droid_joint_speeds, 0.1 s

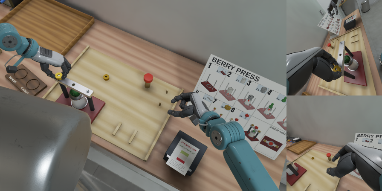R joints 53 54 -68 107 77 -28 48, 468 -101 225, -15 73 -67, 98 19 0, 15, tips 15 25 125, 15 68 126, 7 44 74. L joints 70 82 -89 113 95 -38 -28, 392 326 181, 0 1 -100, -63 78 0, 20, tips 15 -29 124, 22 -63 126, 4 -63 125. Torso joints 447. Camera 50 -179 960, 47 21 -86, 49 -87 5

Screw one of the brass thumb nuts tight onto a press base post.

[0.00, 0.00, 0.00, 0.00, 0.00, 0.00, 0.00, 0.84, 0.000, 0.000, 0.000, 0.000, 0.000, 0.000, 0.000, 0.000, 0.000, -0.09, -0.34, 0.23, -0.67, 1.07, -0.90, -2.10, 0.95, 0.000, 0.000, 0.000, 0.000, 0.000, 0.000, 0.000, 0.000, 0.000, -0.001]
